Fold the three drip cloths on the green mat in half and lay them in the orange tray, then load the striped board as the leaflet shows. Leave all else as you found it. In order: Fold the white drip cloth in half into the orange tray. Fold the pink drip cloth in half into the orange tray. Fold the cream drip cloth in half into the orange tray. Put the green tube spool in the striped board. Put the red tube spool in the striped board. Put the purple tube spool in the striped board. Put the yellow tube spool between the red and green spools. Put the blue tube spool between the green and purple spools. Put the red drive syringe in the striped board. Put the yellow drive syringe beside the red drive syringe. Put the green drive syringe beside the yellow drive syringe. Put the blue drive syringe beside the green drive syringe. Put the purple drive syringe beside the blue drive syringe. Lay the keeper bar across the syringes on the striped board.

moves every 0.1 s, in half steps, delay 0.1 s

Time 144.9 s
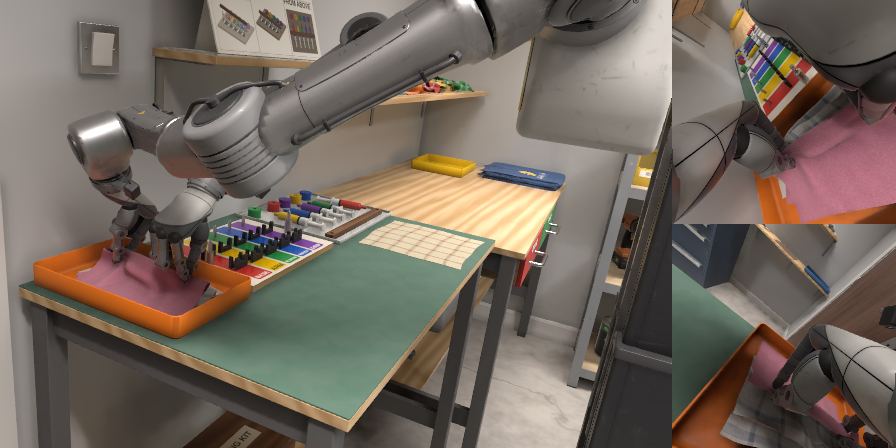C517 R448598462491600498455495411000t515526633i521537628m507548567r489547560e522498524 L419598484474596498455486412000t516462635i518446635m507452568r489453560e481527405

R512510517t502524493 L510510515t504468487
R511508513t502524493 L511508513t504468487
R509504511t502524493 L509506509t504468487
Rt502524493 L508502505t504468487
R504498502t502524493 Lt504468487
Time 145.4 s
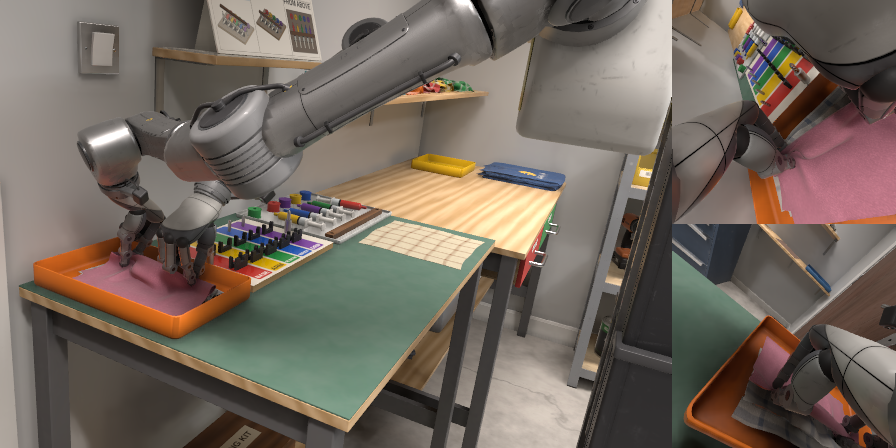C517 R450600465491600499455495411000t515526633i521537628m507548567r489547560e523500527 L421601487473596498455486412000t516462635i518446635m507452568r489453560e482528409

Rt502524493 Lt504468487
R504498500t502524493 Lt504469486
Rt502524493i502490493 Lt504469486
R504498502t502521495i501498498m500499503r500499502 Lt503475490i504522489m500500502r500501502
R504498504t502516499i498514505m500499506r500497507 Lt501486496i501508497m500502507r500501506
R506498505t501509501i495527507m500499511r500498506 Lt500497499i499494500m500501508r500504508
R506496505t501508501i496527507m500500510r500497508 L504496500t501496499i499495500m500500507r500503507
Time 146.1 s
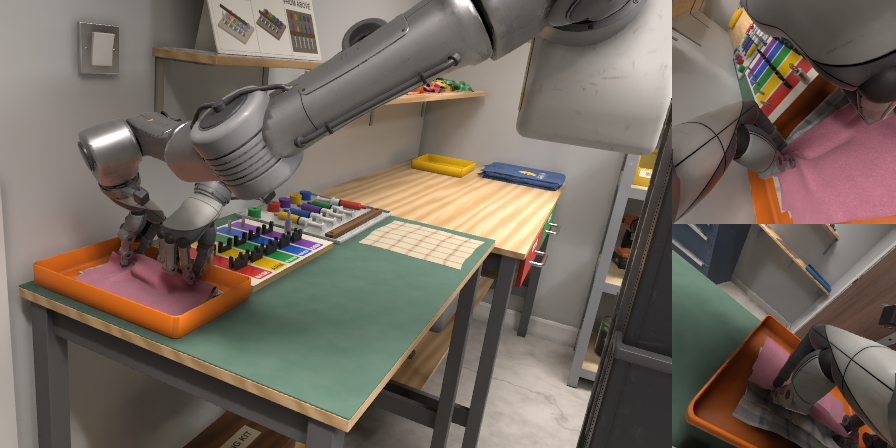C517 R450600465491600499455495411000t515528634i521540629m507547570r489545563e523500527 L421601487473596498455486412000t517461635i518445635m507452571r489454563e482529409

R506496505t500501500i496524503r500499506 L504494502500500498500t500500499i499492499m499500506r500501505
R505496507t500499500i499507501 Lt500499500i499495500
R507496507t499496500i499503500 Lt499504500i499494500m500500502
R507496509i500499500 L504496500i499497500m500500501r500500501
R507496507t499495500i500503500 L506494503t499507500i499495500
